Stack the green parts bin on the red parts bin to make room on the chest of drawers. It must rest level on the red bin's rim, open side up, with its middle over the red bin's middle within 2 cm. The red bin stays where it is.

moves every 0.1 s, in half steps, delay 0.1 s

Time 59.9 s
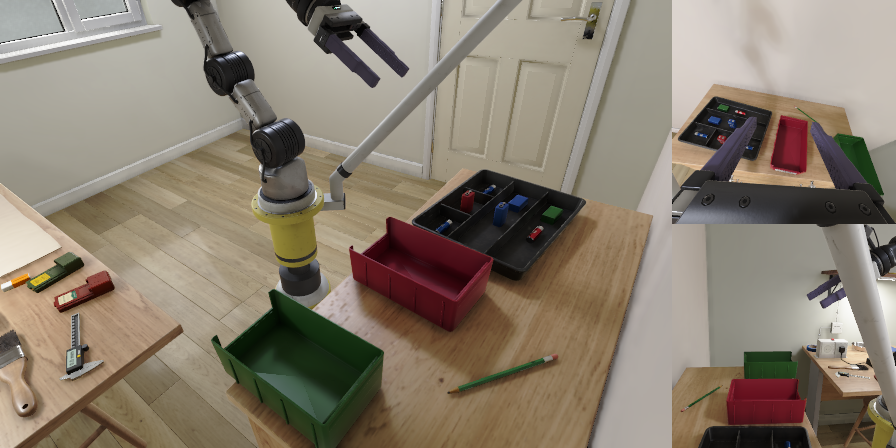C535 R517543406563556446440491420080e422511488

hold
R496506495
R490514486
R483522476502500501500
R475530466
R472536460502502501500
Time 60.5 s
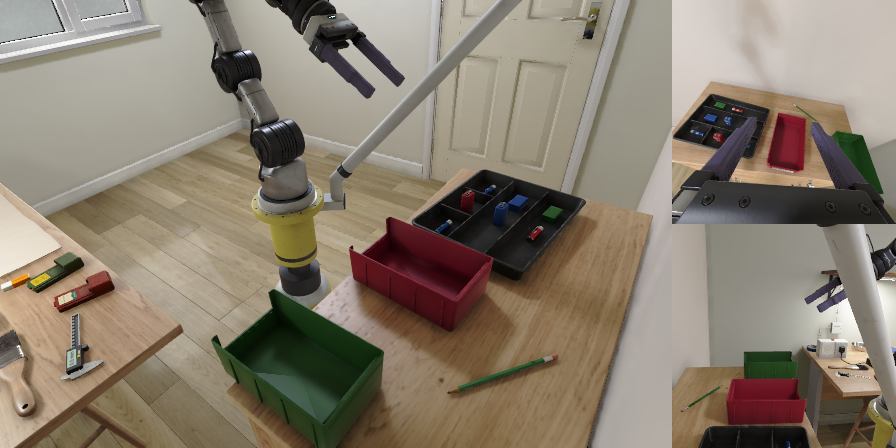C535 R513548401563557447440492420080e434510495

R468544453e591498511
R460554443503500503500
R453560432
R450564429503502503500
R449566427503502503500
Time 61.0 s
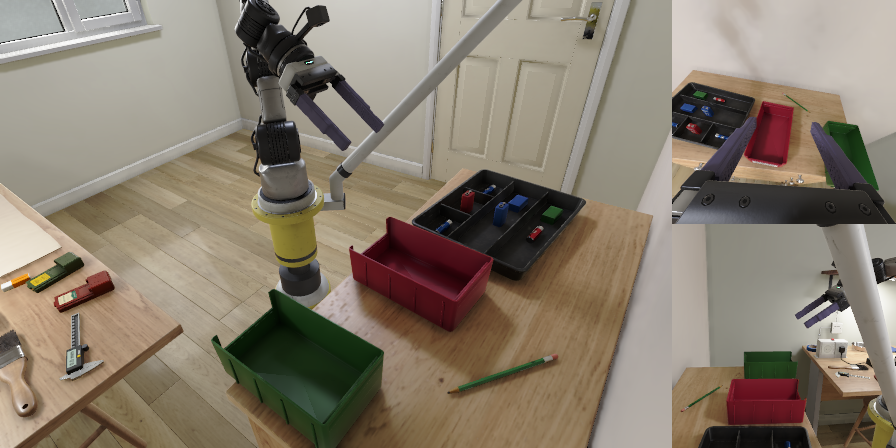C535 R502563385561559448439494421080e458506488

R452568429503502503500
R452568429503502503466
R452570429503502503500
R454572430503502503500
R458572429504502505500
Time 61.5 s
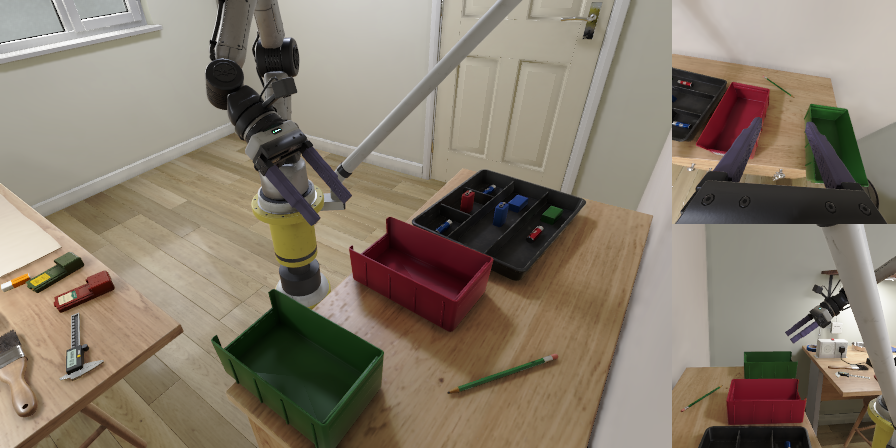C535 R489582365560563450438495421050e461504458

R463572432504502505500
R468574434503504503500
R478566446
R491550461501502502500
R500532477
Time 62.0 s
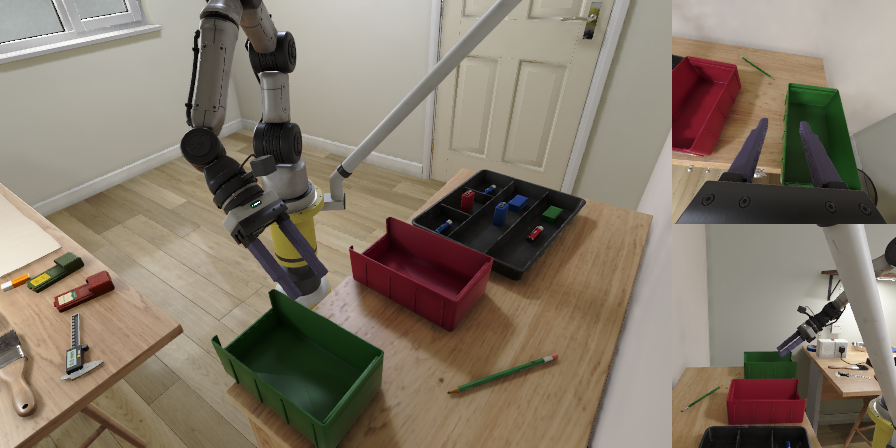C535 R482601349557565450437496422046e457511433

R503518489
R501508496
hold
R500500500
hold
R500500500502500499500
hold
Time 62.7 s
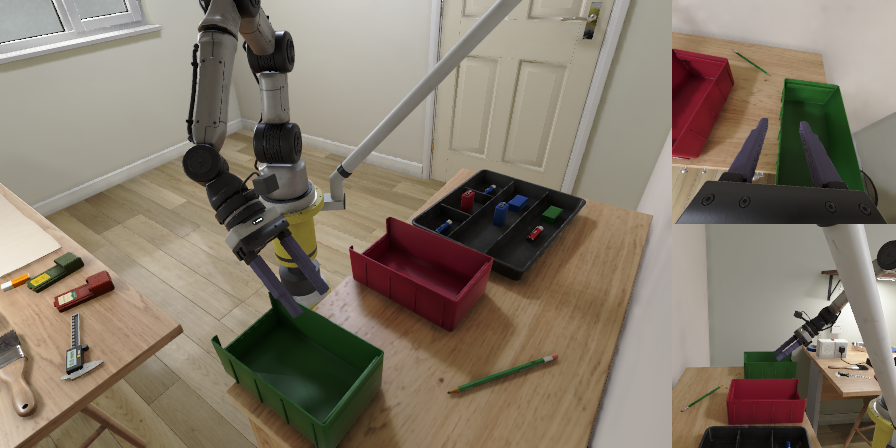C535 R482603348557566450437496422046e456512431

hold
R504506499
R509514495
R514528490
R519540486
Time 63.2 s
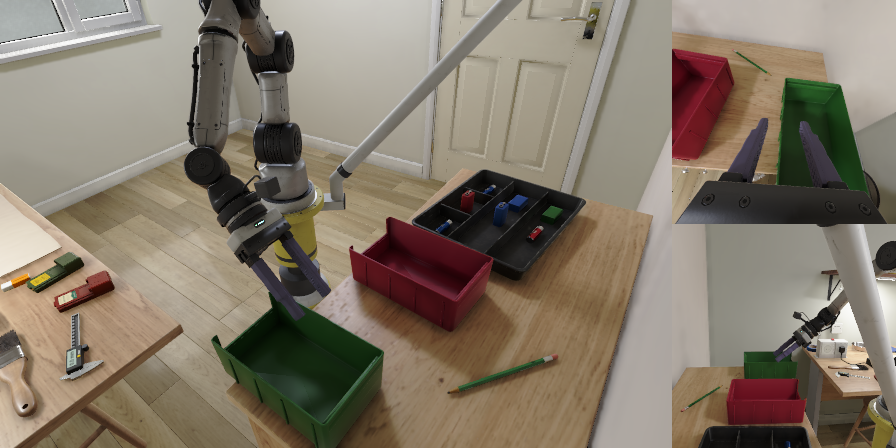C535 R483605347557566451437496423046e457514428

R521542486
R519536486
R514526492
R507516496
R503506497
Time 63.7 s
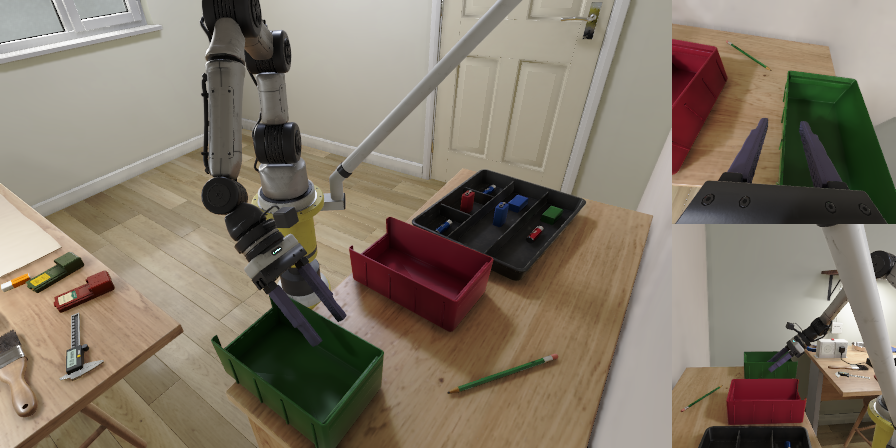C535 R488615343557566451437496422046e457519422

hold
hold
R500500500500500500460
R500500500500500500460
R500500500500500500461
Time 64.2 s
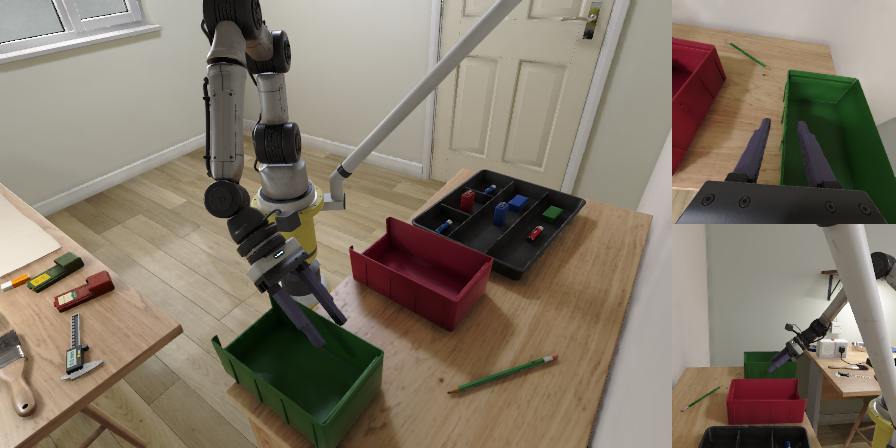C535 R488615343557566451437496422025e458519422

hold
hold
hold
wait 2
R500492500
R500480500
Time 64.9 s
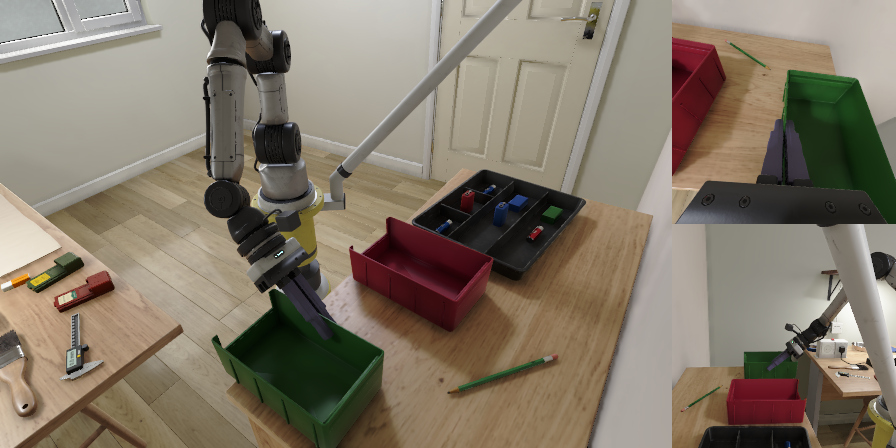C535 R488615343557566451437497422003e458519422

R499458498
R499440498
R500424500
R502418501
R508430506
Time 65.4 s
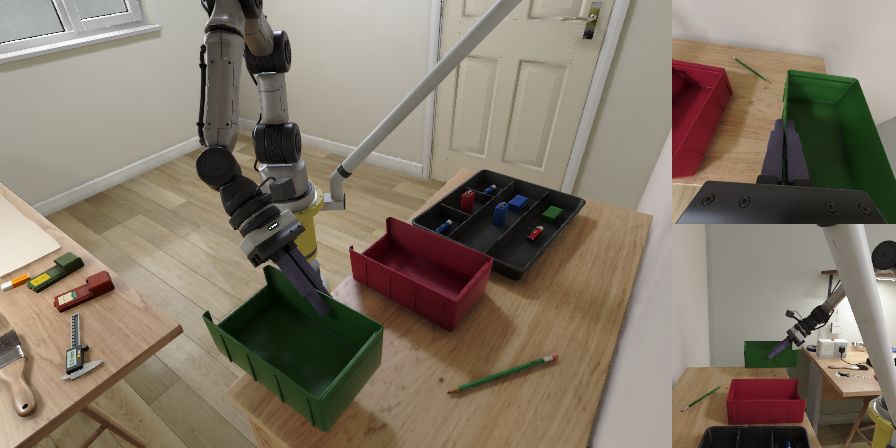C535 R488598343557566451437497423003e458510430

R512450511
R511470509
R508484506
hold
hold
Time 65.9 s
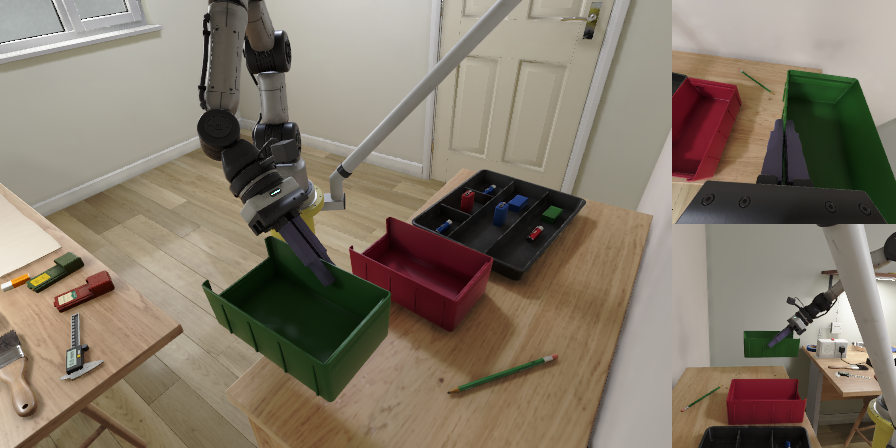C535 R491591346557566451437497422003e459507435

hold
R509498508499500502500
R518498518
R534496532498500501500
R551496546
R563496557e509502558
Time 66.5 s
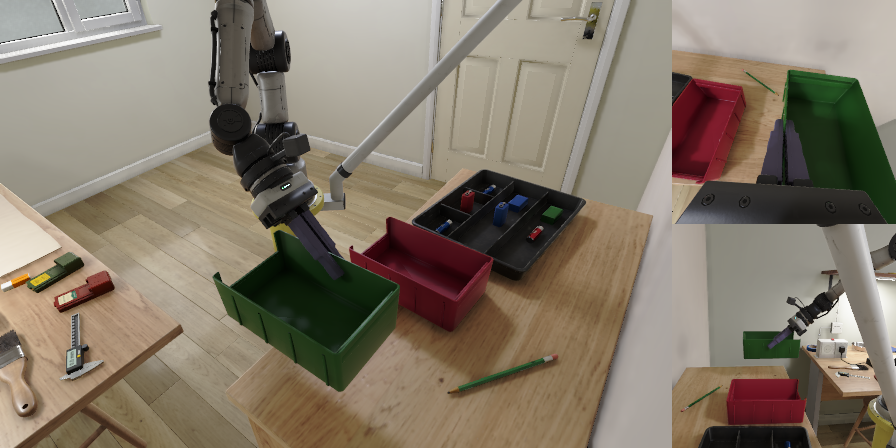C535 R497590351556566450437496423003e461506442

R571494565
R574494568
R574494568
R574494566
R574494566498498499500
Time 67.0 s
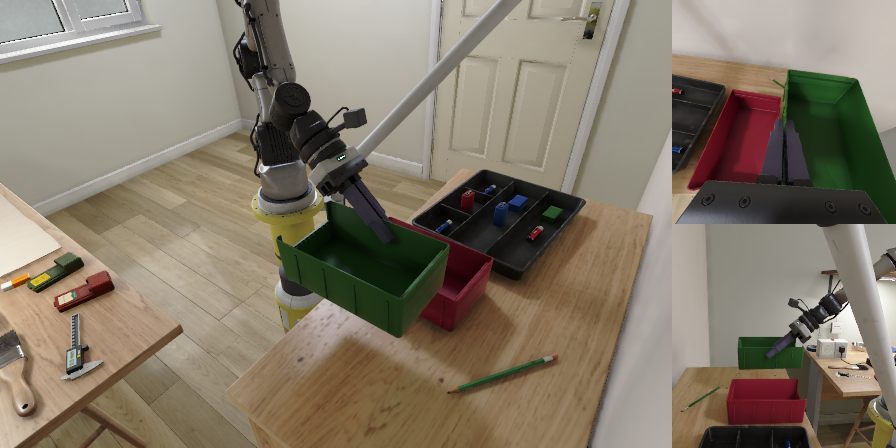C535 R517589369556566450436496423003e460505456

R574496568
R572502567
R563514557500498500500
R548524544
R528526523
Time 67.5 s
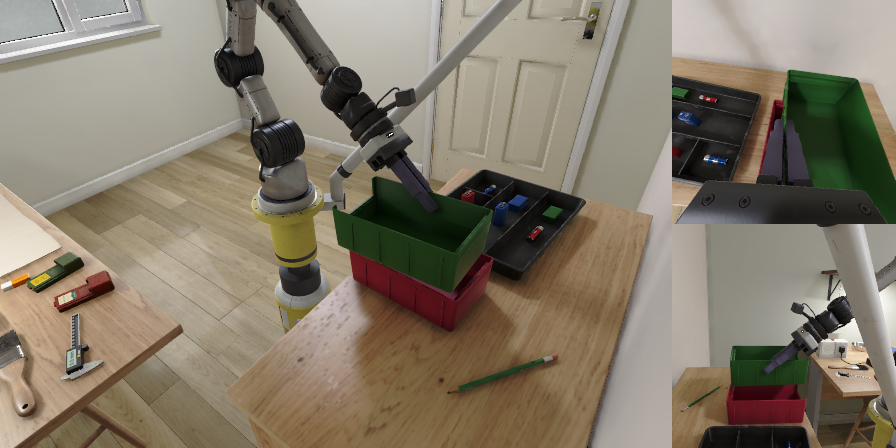C535 R535591385557566450437495423003e457509458

R510524507
R501518502
R498510501
hold
hold
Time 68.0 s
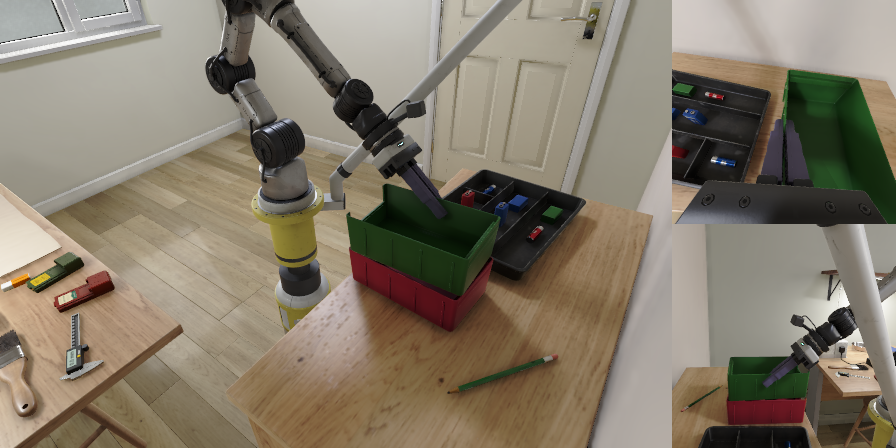C535 R538596387557566450437496422003e457513458

R500500500
hold
R500502500500500500529
hold
hold
hold
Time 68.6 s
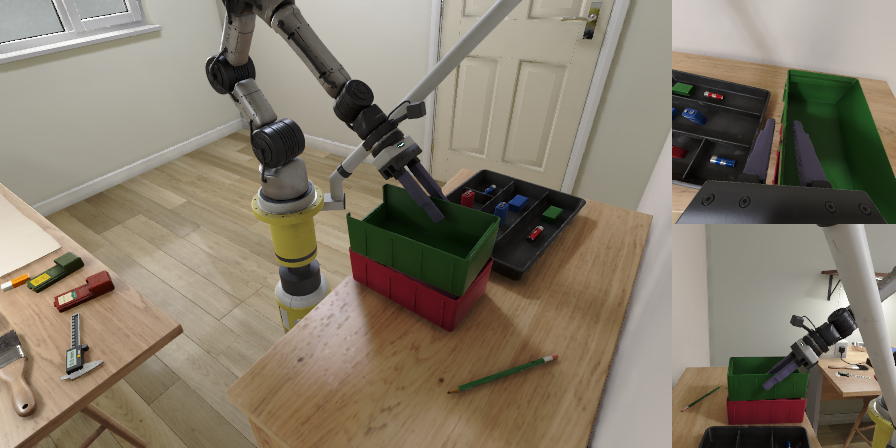C535 R538597387557566450437496422032e457513457

R500498500500500500515
R500488500
R500478500
R500484500
hold
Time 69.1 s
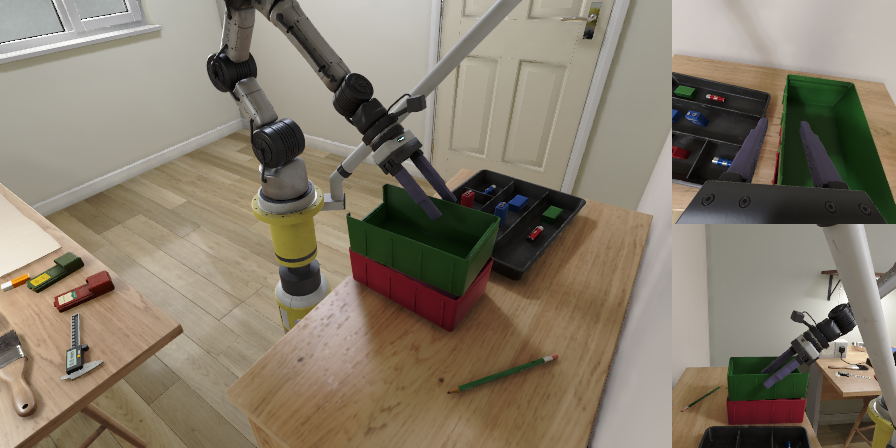C535 R538593387557566450437496422047e457510457

hold
R500498500
hold
hold
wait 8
R500494500500500500533
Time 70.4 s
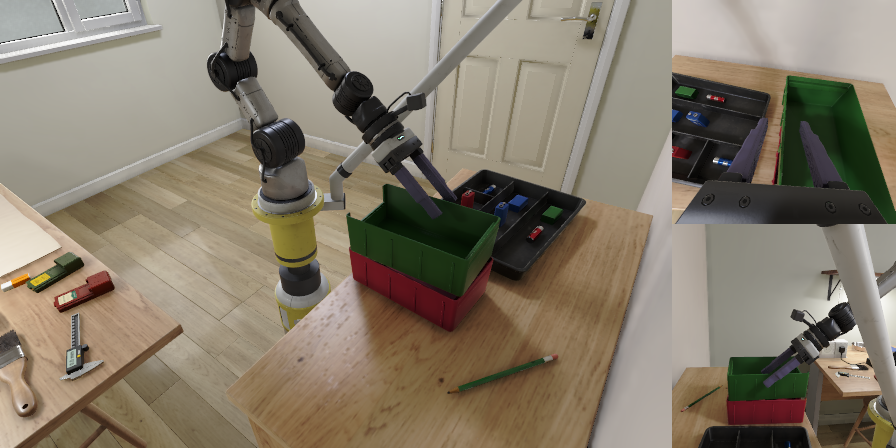C535 R538593387557566450437496422047e457510458

R500478500
R500466500502500501500
R500464500
R500466500501500502500
R500466500501500502500
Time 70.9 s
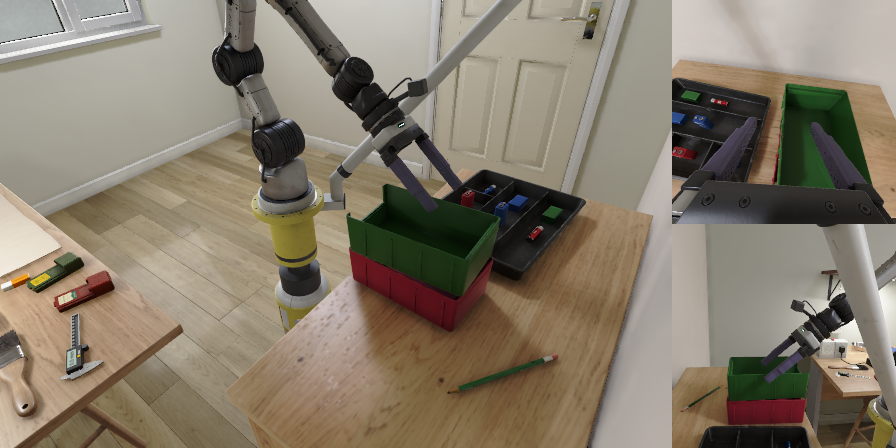C535 R538586387556567451437496422080e458500457

R500472500502500501500
R502480499502500501500
R502480499
R502478499501500502500
R499476498
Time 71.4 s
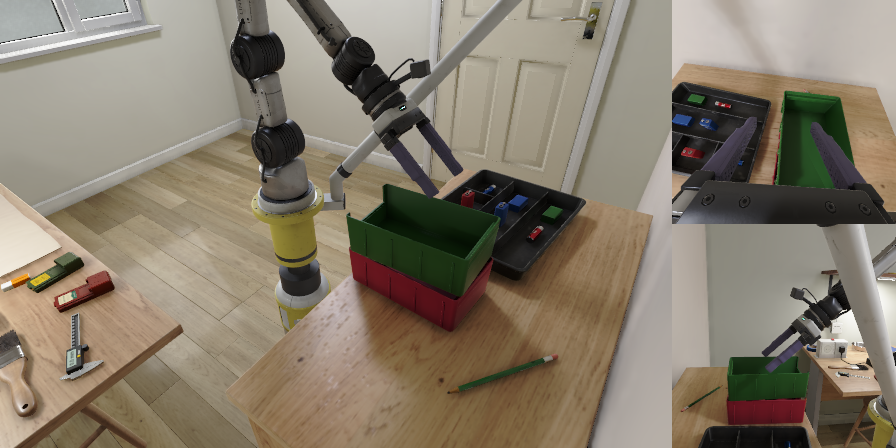C535 R538580388556568452437496422080e458494457

R499476498504500505500
R499476498506500507500
R499474498509500510500
R500470500
R496470501508504514500
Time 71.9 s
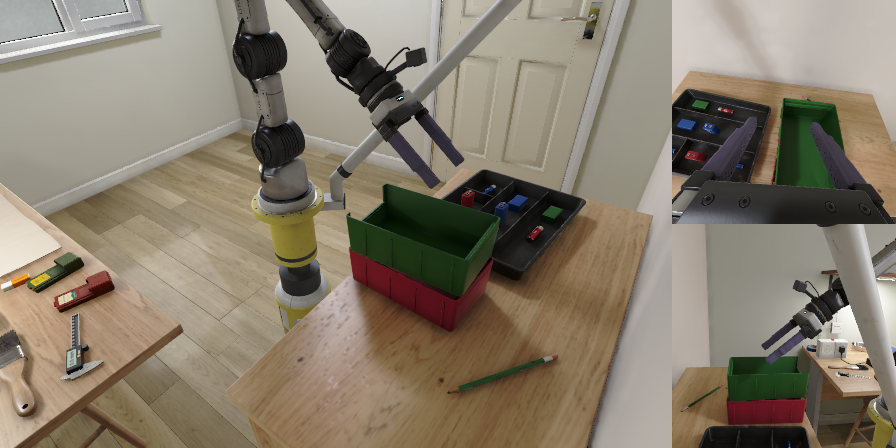C535 R538576387559566453439498421080e456494458

R488474495
hold
R486488487
hold
hold
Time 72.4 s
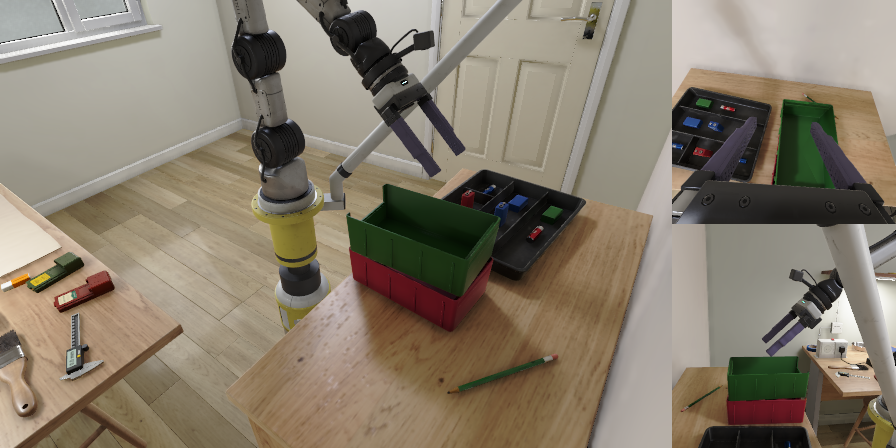C535 R537572387554570454438496422080e455494460

hold
hold
hold
R500500500
hold
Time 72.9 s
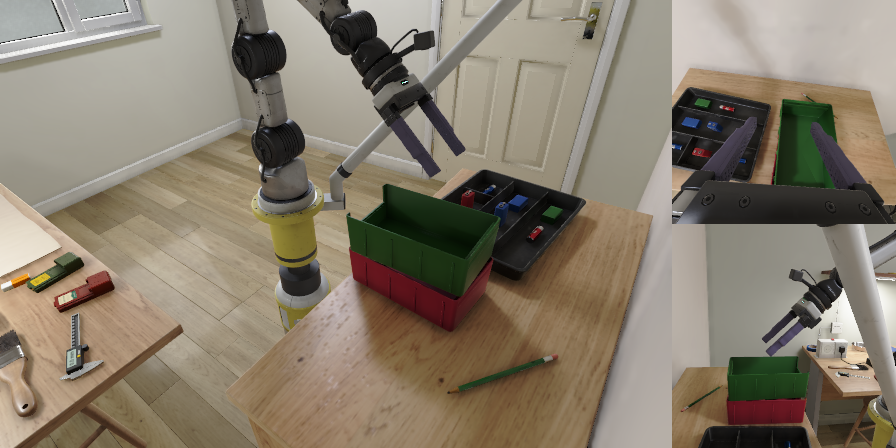C535 R537572387554570454438496422080e455494459

hold
hold
hold
hold
hold
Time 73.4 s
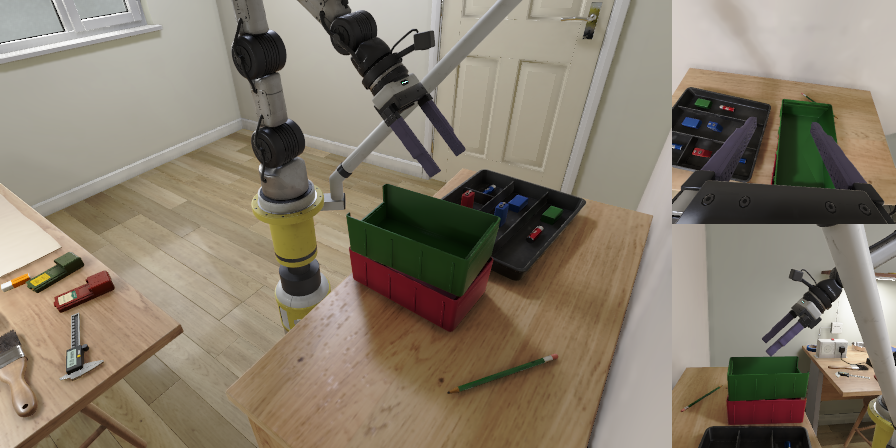C535 R537572387554570454438497422080e455494460

done
